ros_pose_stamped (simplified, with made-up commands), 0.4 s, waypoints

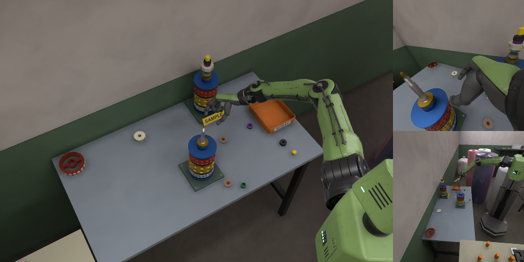R 419 -619 270, 47 49 -73, 75 -67 3, 33, tips 15 14 124, 15 80 125, 6 44 74, -10 40 66. Base. Camera 465 398 1590, 1 -58 -81, -100 -4 2
pose: {position: {x: 0.4186, y: -0.6189, z: 0.2701}, orientation: {x: -0.847, y: -0.386, z: -0.339, w: 0.137}}
gripper: {position: 0.0327}
thumb: {thumb_x: 0.0154, thumb_y: 0.0141, thumb_z: 0.1242}
index: {index_x: 0.0148, index_y: 0.0800, index_z: 0.1254}
middle: {middle_x: 0.0062, middle_y: 0.0436, middle_z: 0.0744}
ring: {ring_x: -0.0098, ring_y: 0.0403, ring_z: 0.0661}
base: {forward: 0.0000, left: 0.0000, turn_left: 0.000}

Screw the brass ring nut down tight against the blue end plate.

pose: {position: {x: 0.4420, y: -0.5364, z: 0.2366}, orientation: {x: -0.868, y: -0.336, z: -0.340, w: 0.137}}
gripper: {position: 0.0340}
thumb: {thumb_x: 0.0145, thumb_y: 0.0132, thumb_z: 0.1242}
index: {index_x: 0.0148, index_y: 0.0805, index_z: 0.1254}
middle: {middle_x: 0.0062, middle_y: 0.0434, middle_z: 0.0740}
ring: {ring_x: -0.0098, ring_y: 0.0400, ring_z: 0.0658}
